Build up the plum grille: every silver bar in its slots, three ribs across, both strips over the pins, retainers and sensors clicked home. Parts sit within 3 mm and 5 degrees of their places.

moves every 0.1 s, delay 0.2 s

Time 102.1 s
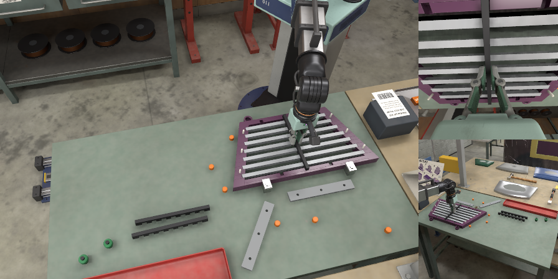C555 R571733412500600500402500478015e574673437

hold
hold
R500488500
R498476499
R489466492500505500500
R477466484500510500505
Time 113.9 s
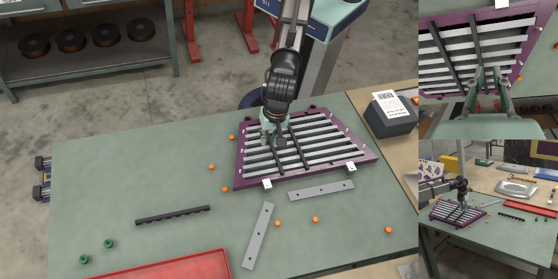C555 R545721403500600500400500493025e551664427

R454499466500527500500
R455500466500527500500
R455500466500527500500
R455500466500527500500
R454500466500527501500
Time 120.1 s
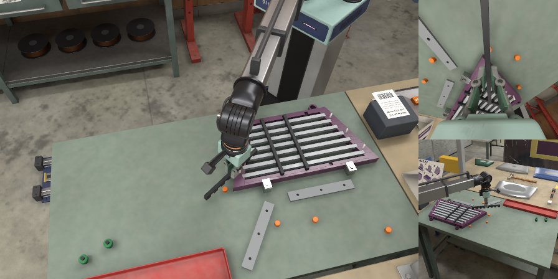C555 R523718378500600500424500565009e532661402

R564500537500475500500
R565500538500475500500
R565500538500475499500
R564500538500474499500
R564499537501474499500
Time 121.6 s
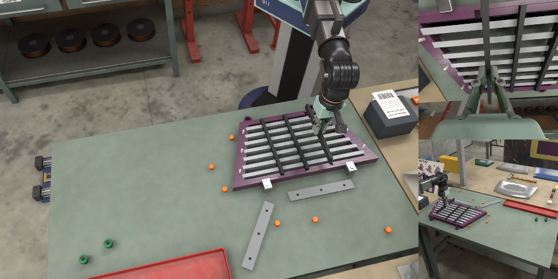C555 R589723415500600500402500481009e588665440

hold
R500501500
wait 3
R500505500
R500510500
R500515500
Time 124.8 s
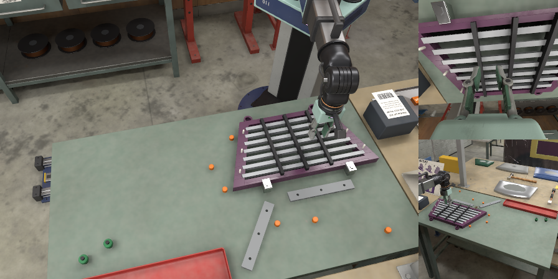C555 R584721406500600500401500486042e583664429

R458500440500514500500
R459500440500514500500
R458500440500513500500
R459500440500513500500
R458500439500513500500
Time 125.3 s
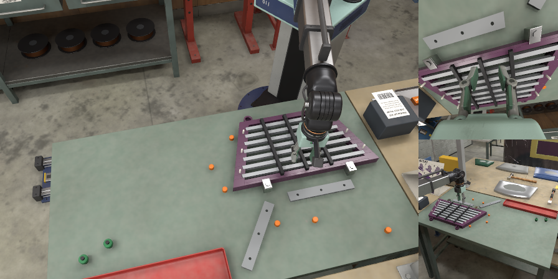C555 R568721384500600500400500504042e569664406

R459500439500514500500
R458500439500514501500
R459501440499514501500
R459503440499513501500
R461509443499513500500
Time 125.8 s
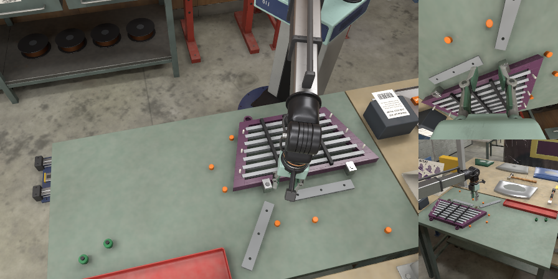C555 R554721363501600500402501520042e558664387

R464515448500512500500
R471520459500509500500
R479522470500507500500
R489517482
R495511491
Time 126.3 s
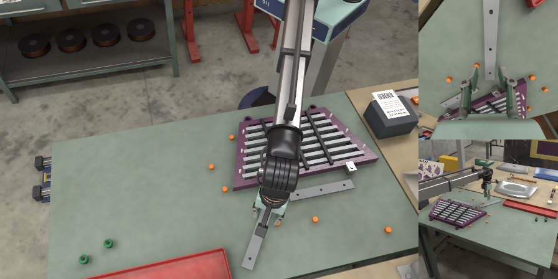C555 R539725341500600500407500537042e543668364

hold
hold
hold
R500507500
R500513500
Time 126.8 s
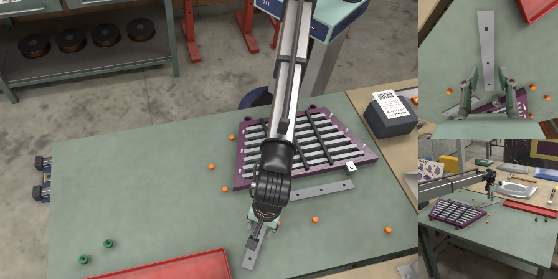C555 R537729338500600500408500539042e542671362

R500520500
R500523499
R500523499
R500521499
R500515500
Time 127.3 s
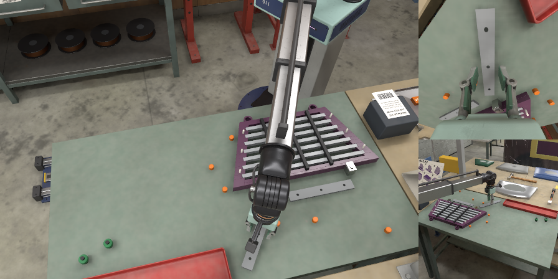C555 R537735337500600500408500539042e542677362

hold
R500503500
hold
R500501500500500500460
R500500500500500500460
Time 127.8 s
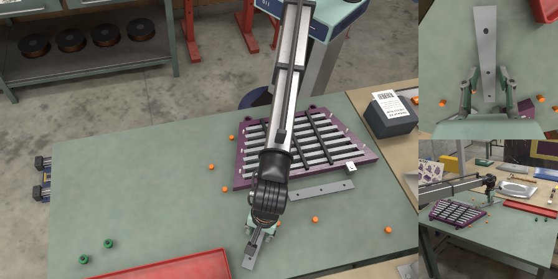C555 R537739337500600500408500539042e542680362

R500500500500500500460
R500500500500500500467
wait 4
R500487500
R500474500
R500464500
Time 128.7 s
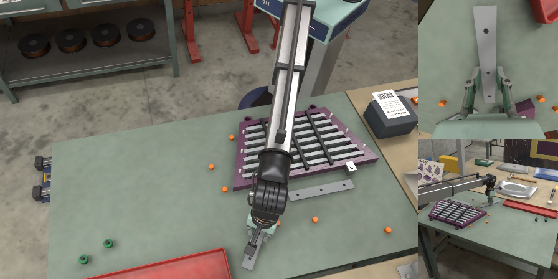C555 R537739337500600500408500539030e542680362

R500462501
R500473500
hold
R500493500
hold
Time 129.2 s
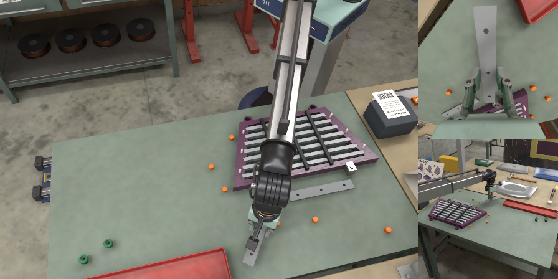C555 R537728337500600500408500539030e542670362

hold
hold
R499496511500499500500
R497491524500497500500
R494486543500495500500
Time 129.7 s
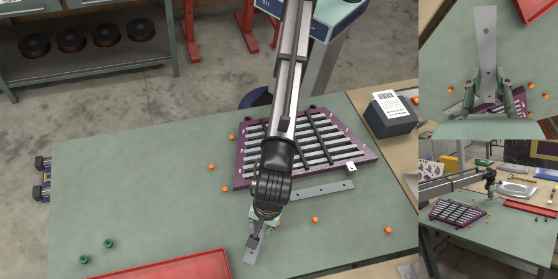C555 R537726337500600500408500539030e542669362

R492484557500493500500
R490486567500492500500
R490489572500491500500
R490494574500491500500
R490497574500491500500
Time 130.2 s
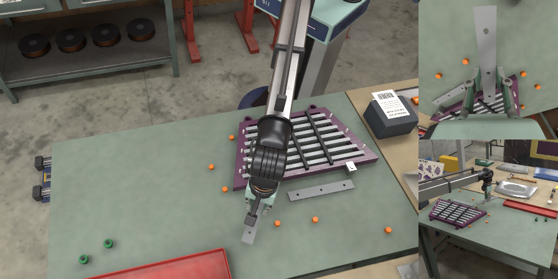C555 R534722352500600500406500533030e540665377

R490499574500491500500
R490501574500491500500
R490505572501491500500
R491510568501492500500
R493515556501493501500
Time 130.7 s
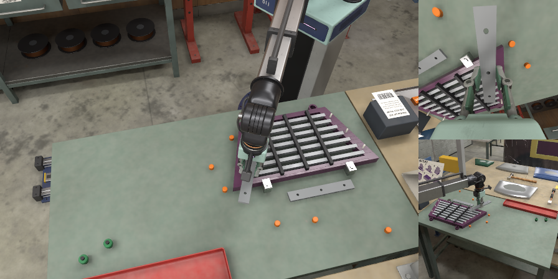C555 R530721383500600499402501521030e538664410

R494517543
R496514526500497500500
R498509513
hold
hold
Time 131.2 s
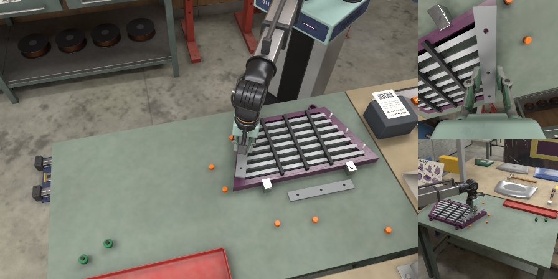C555 R528726402500600500401500513030e537668426

hold
hold
R500506500
R500512500
R500518500
R500518500
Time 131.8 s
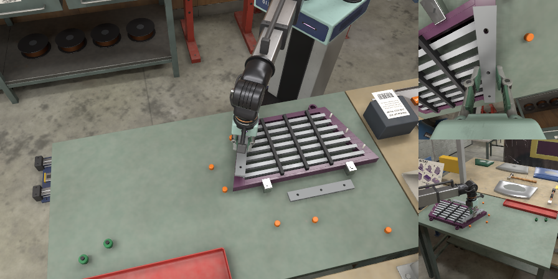C555 R528728402501600500401501513030e536670426

R500514500
hold
hold
hold
R500501500500500500514
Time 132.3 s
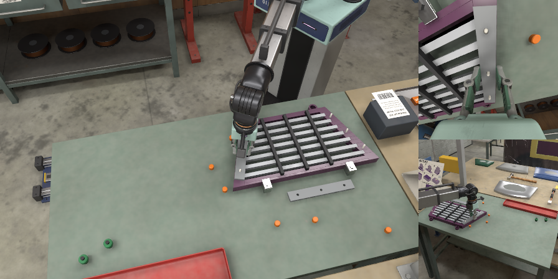C555 R528732402500600500401500513030e536674426

R500501500500500500509
hold
hold
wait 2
R500488500
R501476500500499500500
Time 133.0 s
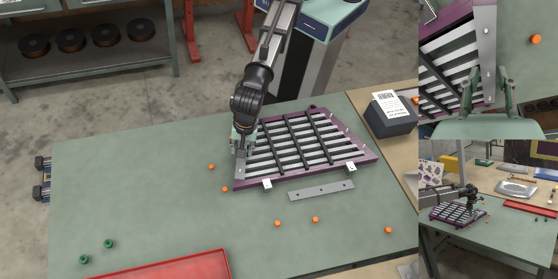C555 R528733402500600500401500513039e536674426

R505467498500496500500
R509467496500492500504
R516474492500485500500
R521483489500480500500
R526491486500476500500
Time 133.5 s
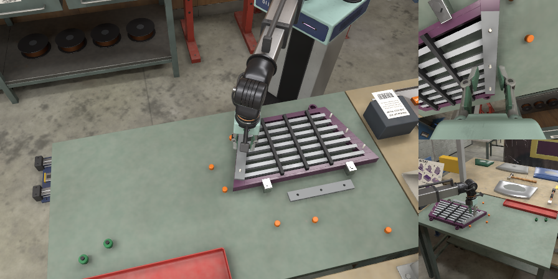C555 R530723401500600500400500506039e538665425

R527497485500475500500
R528499485500474500500
R528500485500474500500
R528500486500474500500
R528500486500474500500
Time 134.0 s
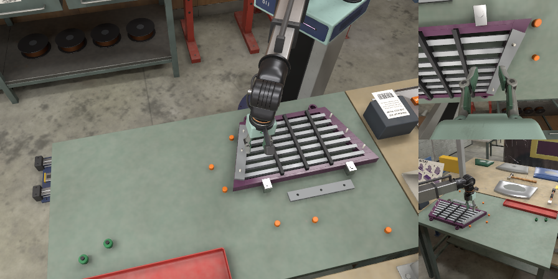C555 R540721396500600500403500474043e547663420

R528500486500474500500
R528500485500474500500
R528500485500474500500
R528500485500474500500
R528500485500474500500
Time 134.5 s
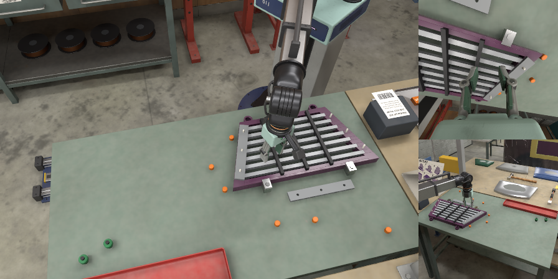C555 R550721390500600500418500443043e556663415

R528500485500474500500
R528500485500474499500
R528500485500474499500
R528500486500474499500
R528500486500474500500
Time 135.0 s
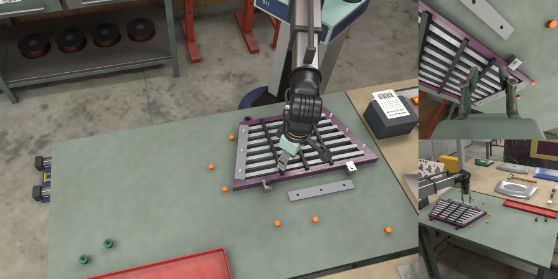C555 R560721385500600500439500421043e563663410

R528500486500474500500
R528500485500474500500
R528500485500474500500
R528501485500474500500
R528502485500474500500
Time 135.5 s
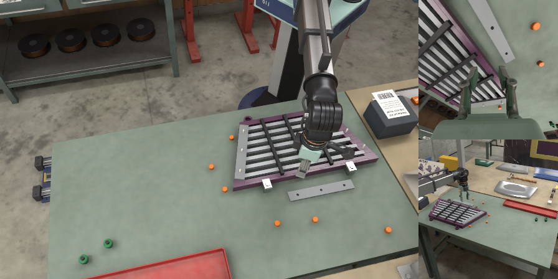C555 R571720380500600500470500405043e572663405

R527504485500474500500
R526508486500475500500
R525512487500477499500
R521515489500481499500
R517515491499484499500
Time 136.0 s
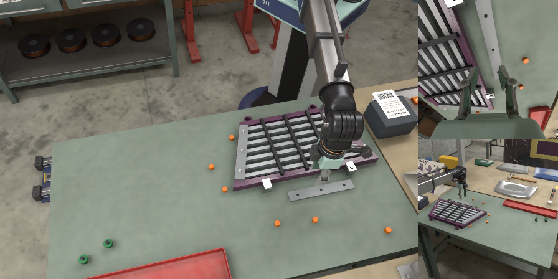C555 R582722374500600501506501400043e583665398

R511511494
R506507497
R502503499500498500500
hold
hold
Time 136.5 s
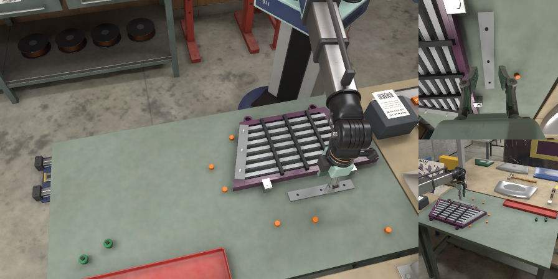C555 R586727371500600500520500402043e586669396

R500500500
R500501500
R500506500
R500511500
R500517500
R500520500
R500521500
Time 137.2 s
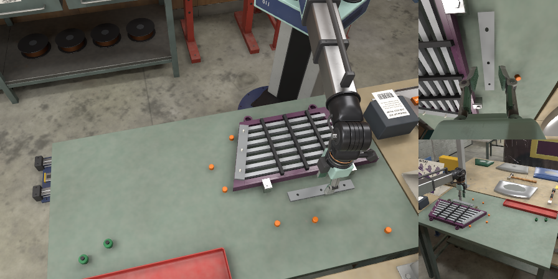C555 R586728371500600500521500402043e586670396

R500522500
R500520501
R500517501
R500512501
R500507500
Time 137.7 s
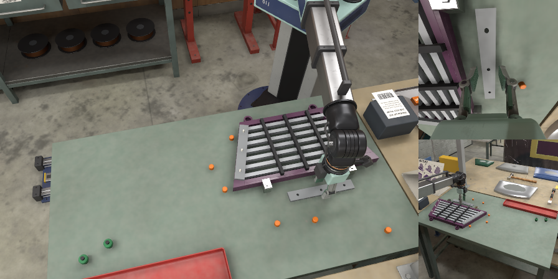C555 R586737371500600500521500402043e586678396

hold
hold
R500500500500500500460
R500500500500500500460
R500500500500500500460
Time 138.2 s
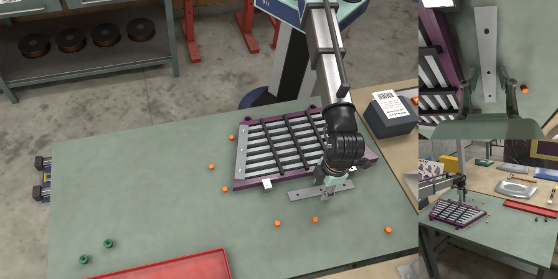C555 R586739371500600500521500402043e586679396

R500500500500500500465
hold
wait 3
R500487500
R500474500
R500464500
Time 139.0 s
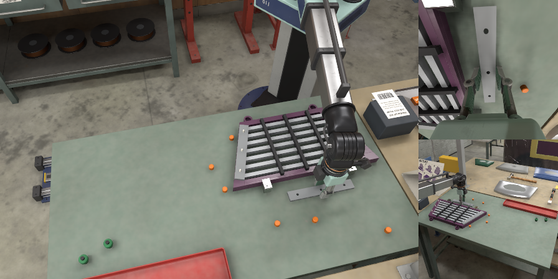C555 R586738371500600500521500402030e586679396

R500463501
R500472500
hold
R500493500
hold
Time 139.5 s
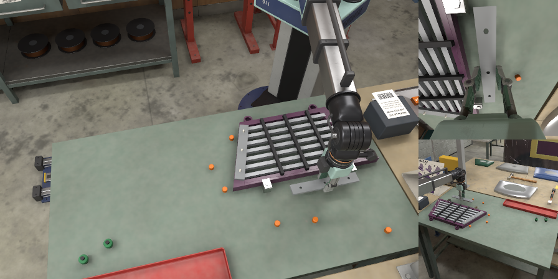C555 R586727371500600500521500402030e586670396

hold
R503497506500504500500
R507494513500508500500
R513490522500515500500
R517487530500520500500
R519487534500524500500
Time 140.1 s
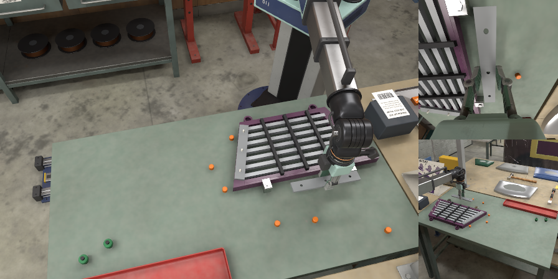C555 R587726373500600500518500402030e587668398

R520488536500525500500
R520491537500526500500
R521494537500526500500
R521497537500526500500
R521498537500526500500
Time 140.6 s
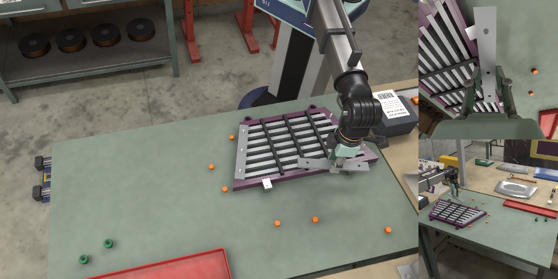C555 R594721385500600500489500401030e593664410

R521499537501526500500
R521499537501526500500
R521500537501526500500
R521500537500526499500
R521501537500526499500
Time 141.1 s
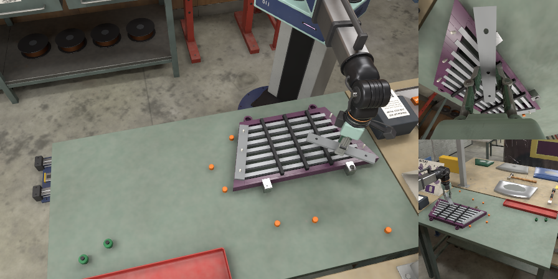C555 R602720399500600500456500410030e600663424

R520502537500525499500
R520506536500525500500
R519510534500523500500
R516515529500520500500
R513517523500516500500
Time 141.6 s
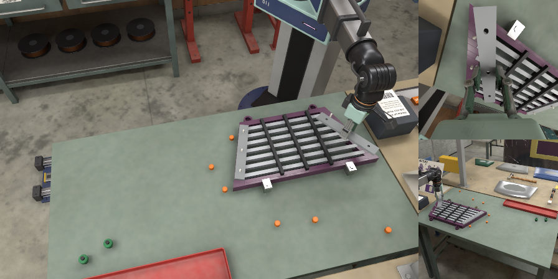C555 R610721413500600500428500430030e606664438

R508513515500511500500
hold
R502503504
hold
hold
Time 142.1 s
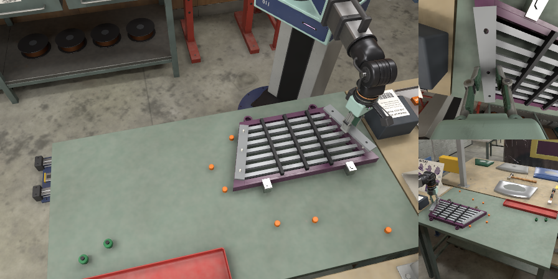C555 R615726421500600500415500447030e610668446

hold
R500506500
R500513500
R500518500
R500518500
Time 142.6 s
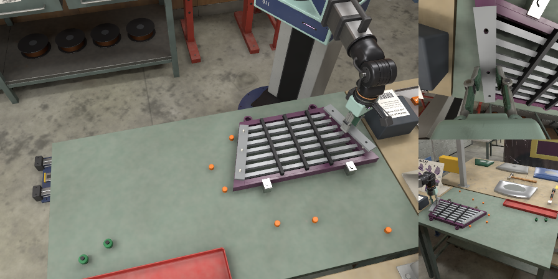C555 R615727422500600500415500447030e610668446

R500514501
hold
hold
hold
R500502500500500500515
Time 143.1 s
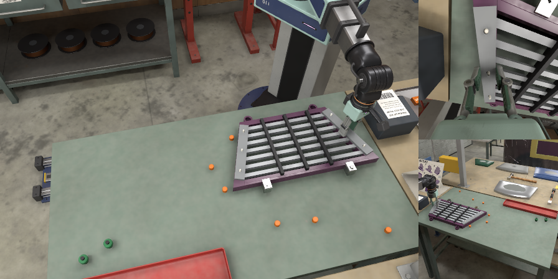C555 R615732422500600500415500447030e610673446

R500502500500500500509
hold
hold
hold
hold
hold
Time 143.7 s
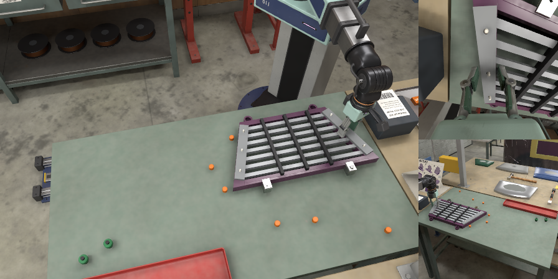C555 R615733422500600500415500447039e610673446

hold
R501487500
R498475500
R486466500500496500500
R470466499500492500489
R451475498500487500500
R437485498500483500500
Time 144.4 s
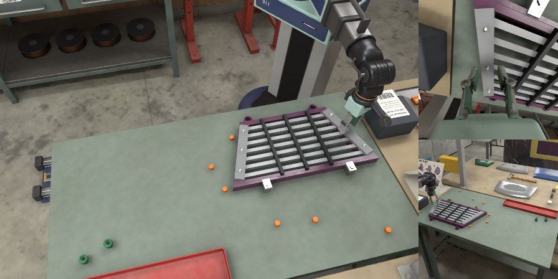C555 R613726422500600500416500446039e610669446

R428493498500481500500
R423497498500480500500
R422499498500479500500
R421500498500479501500
R421500498500479501500
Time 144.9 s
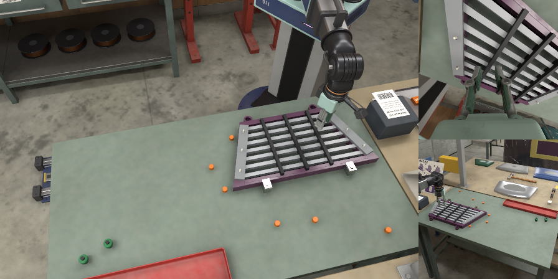C555 R589721421501600500430500429028e591664446

R421500498500479501500
R422500498500479501500
R422500498500479501500
R422501498500479501500
R422502498500479501500
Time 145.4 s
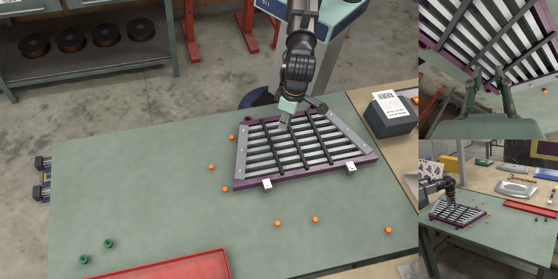C555 R559720420501600500452500412028e566663445

R424505498500480501500
R428509498500481501500
R440515499500484501500
R454518499500488501500
R471515500
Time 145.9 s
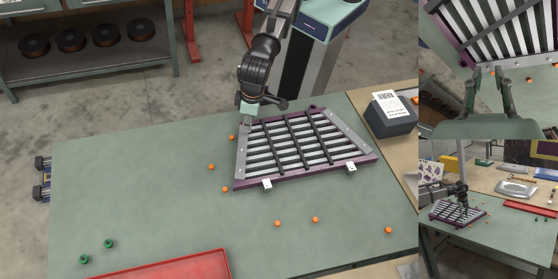C555 R530722420501600500477500403028e542664443

R485509500500496501500
R494504500
hold
R500500500500500500500
R500500500
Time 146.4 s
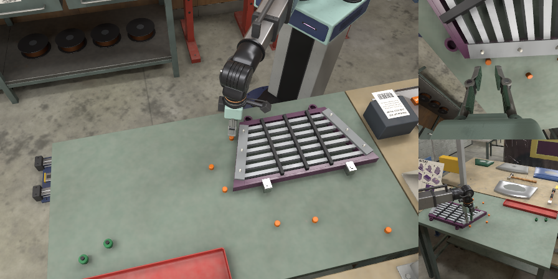C555 R521727420500600500486500401028e531669442

R500501500
R500508500
R500515500
R500522500
R500526500
R500526500
R500524500
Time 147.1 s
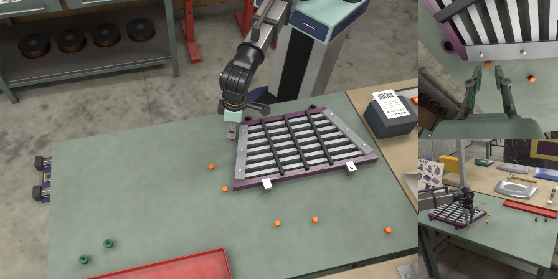C555 R521731419500600500486500401028e531671442

R500517500
hold
hold
hold
R500500500500500500472
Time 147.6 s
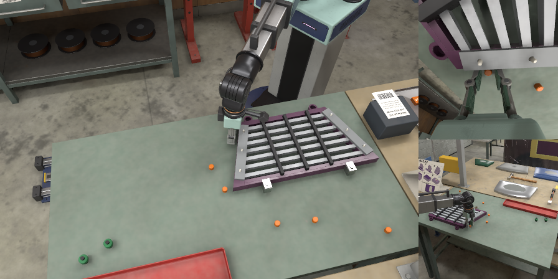C555 R521738420500600500486500401028e531678442

hold
hold
hold
hold
hold
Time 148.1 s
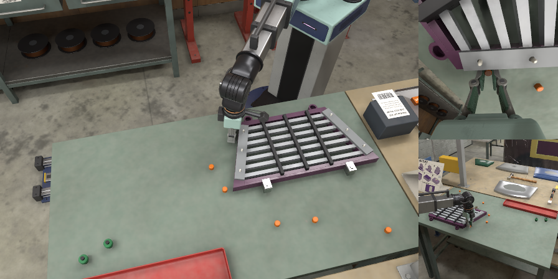C555 R521738420500600500486500401015e531678442

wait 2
R500489500
R500477500
R501461500
R504452501
R513459502
R522474503
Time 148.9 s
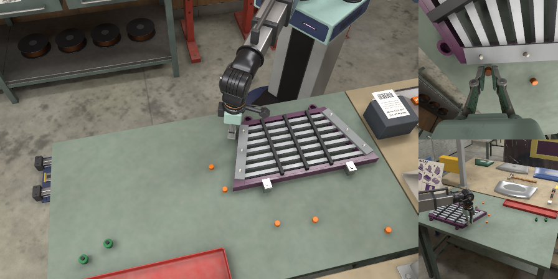C555 R521729420500600500486500401015e532671442

R526494503
R525507503
R518510502
hold
hold
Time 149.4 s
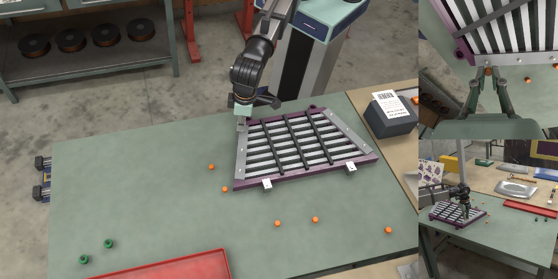C555 R528724420500600500486500401015e537666443

hold
hold
R500505501
R501510501
R501515501
R500515500
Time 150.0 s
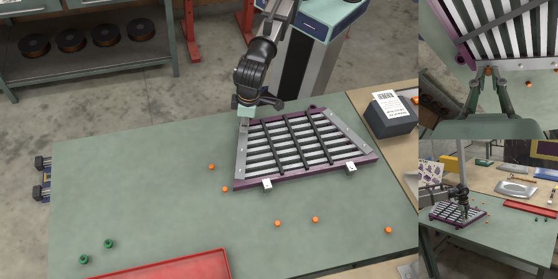C555 R530726421500600500486500401015e540668444

R500511500
hold
hold
hold
R501501500
